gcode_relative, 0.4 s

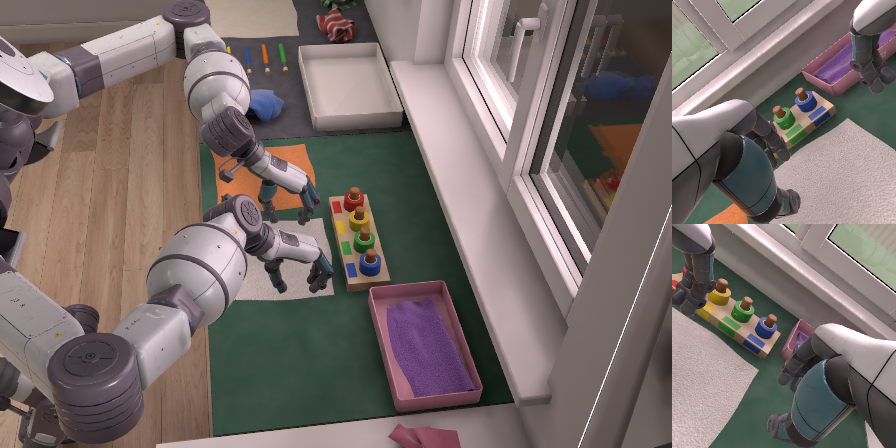R 704 -110 101, 4 1 -100, 98 17 4, 42, tips 21 27 153, 30 89 155, 6 89 154. L 688 88 104, 5 0 -100, -100 4 -5, 42, tips 21 -27 154, 30 -89 154, 6 -89 154. Base. Camera 675 -1175 1287, 7 72 -69, 100 -6 4

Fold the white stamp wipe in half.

T1 G91 G1 X-26.0 Y41.2 Z-22.6 A-0.2 B0.6 C0.0 S42.2
T2 G91 G1 X-24.7 Y42.7 Z-22.9 A0.2 B0.6 C-0.3 S41.9
